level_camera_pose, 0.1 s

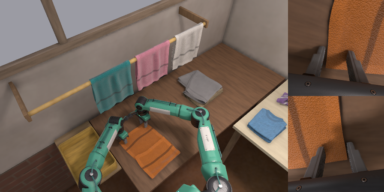R -54 1238 797, 2 99 -11, -65 9 75, 39. L -189 1240 673, 11 99 -4, 72 -10 -69, 39. Base. Camera 1258, -3 76 65, 100 4 0
R487810449502599489435509575039 L453810418511599496572490431039 B500500500

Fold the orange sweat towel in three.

R486811449 L453811418
